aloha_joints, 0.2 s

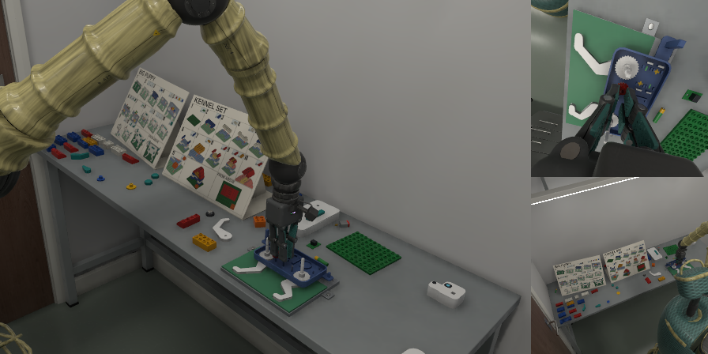R joints 153 43 -27 110 -41 -31 -81, 526 -652 69, -1 0 -100, 95 -32 -1, 11. Torso joints 633. Base. Camera -466 -1082 781, 81 40 -43, 45 -89 3
[2.678, 0.742, -0.472, 1.921, -0.709, -0.545, -1.405, 0.10, 0.633, 0.000, 0.000, 0.000]

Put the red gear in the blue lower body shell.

[2.674, 0.736, -0.471, 1.926, -0.710, -0.535, -1.399, 0.06, 0.633, 0.000, 0.000, 0.000]
